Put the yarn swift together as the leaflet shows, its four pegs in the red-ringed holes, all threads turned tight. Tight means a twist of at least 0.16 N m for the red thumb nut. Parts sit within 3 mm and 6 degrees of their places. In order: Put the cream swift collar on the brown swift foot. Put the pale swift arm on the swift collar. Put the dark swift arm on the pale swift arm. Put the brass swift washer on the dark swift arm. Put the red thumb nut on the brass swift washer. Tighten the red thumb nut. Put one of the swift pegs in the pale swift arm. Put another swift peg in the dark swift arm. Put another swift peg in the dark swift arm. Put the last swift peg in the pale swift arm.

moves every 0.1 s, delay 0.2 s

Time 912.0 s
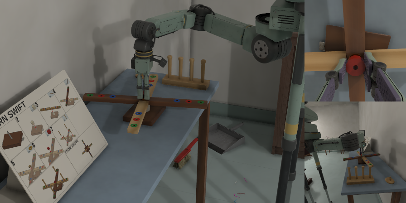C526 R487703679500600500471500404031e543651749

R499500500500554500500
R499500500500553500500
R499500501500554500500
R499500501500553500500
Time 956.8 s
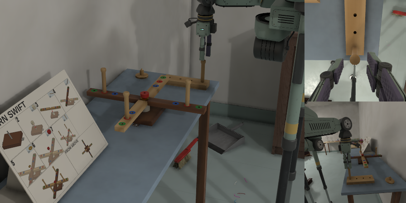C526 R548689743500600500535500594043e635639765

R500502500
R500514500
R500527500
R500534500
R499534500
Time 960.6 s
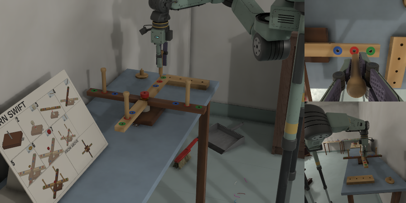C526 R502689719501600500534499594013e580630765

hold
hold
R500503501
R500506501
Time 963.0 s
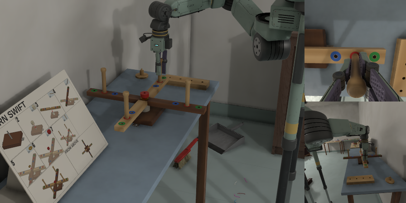C526 R502697719500600500535500594017e579634766

hold
hold
hold
hold
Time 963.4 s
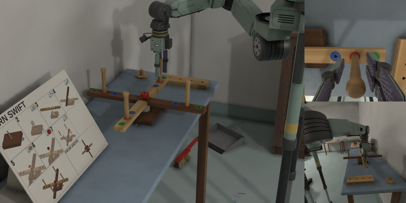C526 R502697719500600499535501594041e579634767

R500496500500500500519
R500489500
R500477500
R500465500
R501456500
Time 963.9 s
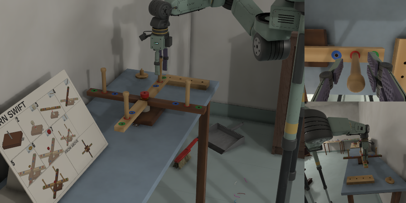C526 R502692719500600499535501594052e580632766

R503454500
R508458497
R514465495
R515477495
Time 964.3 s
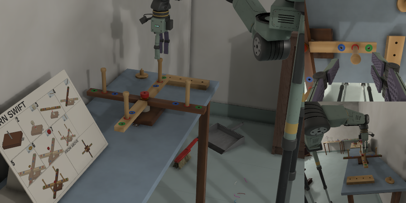C526 R504672718499600499535501594060e582623763

R513486495
R508494497
hold
hold
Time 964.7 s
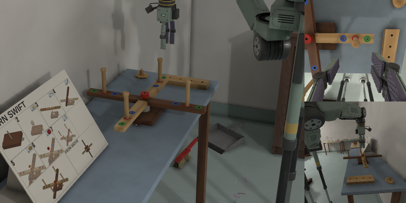C526 R509665716499600499535501594059e586620763

hold
hold
hold
hold
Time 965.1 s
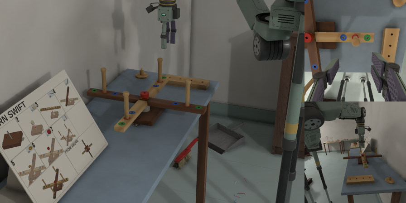C526 R509665716500600499535501594059e586620763

hold
hold
hold
hold
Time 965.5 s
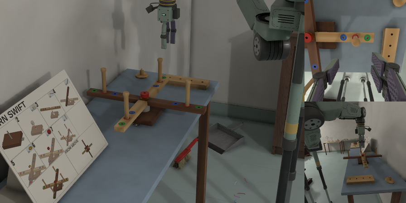C526 R509665716500600499535501594059e586620763

hold
hold
hold
hold
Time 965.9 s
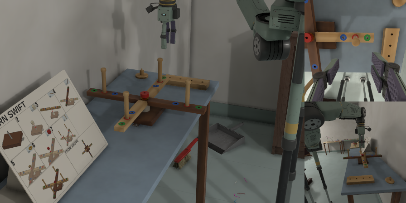C526 R509665716500600499535501594059e586620763

done
